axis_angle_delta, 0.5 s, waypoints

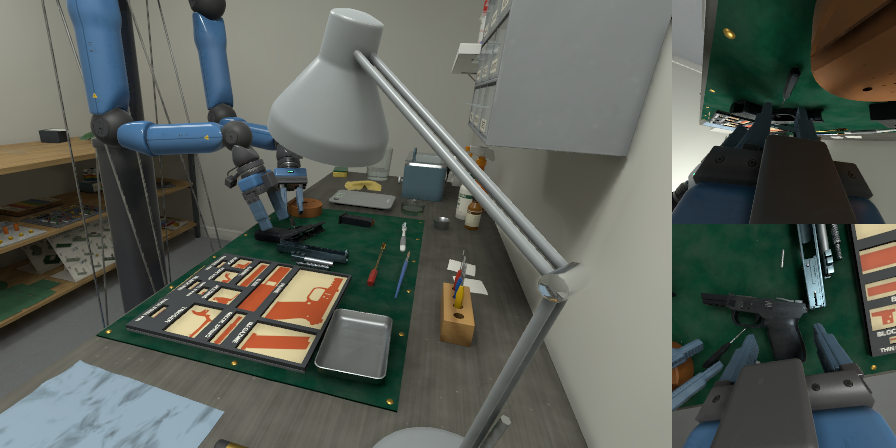R 485 -175 58, 45 -3 -89, -6 -100 0, 80. L 484 -48 48, 31 -56 -77, 87 48 0, 34. Base. Camera 852 -989 374, -23 91 -34, 96 26 5

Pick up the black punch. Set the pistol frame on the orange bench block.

right position: 0.1 0.0 -3.7; rotation: 0.15 -0.48 0.86 0.1
left position: 0.1 0.1 -2.8; rotation: 0.06 0.03 -1.00 0.8
base: 0.0 0.0 0.0
